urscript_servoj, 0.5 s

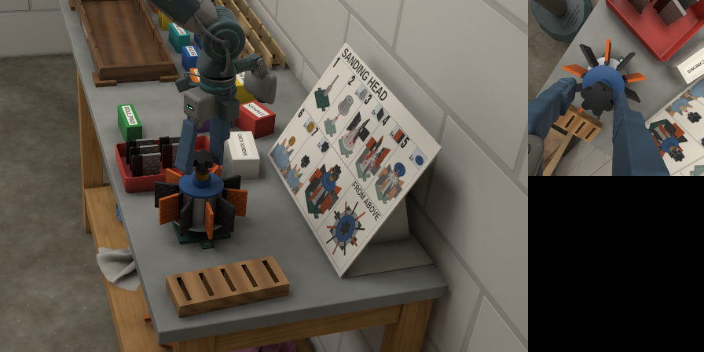R joints 3 48 82 0 50 63, 676 -36 149, 0 -1 -100, 91 42 0, 61. Torso joints 281. Camera 291 -1296 993, 30 78 -55, 95 -31 8
servoj([0.0524, 0.8386, 1.4261, -0.0084, 0.8691, 1.0917])
rq_move(84)
set_torso([0.281])

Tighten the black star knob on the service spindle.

servoj([0.0301, 0.7832, 1.5395, -0.0040, 0.8101, -0.0588])
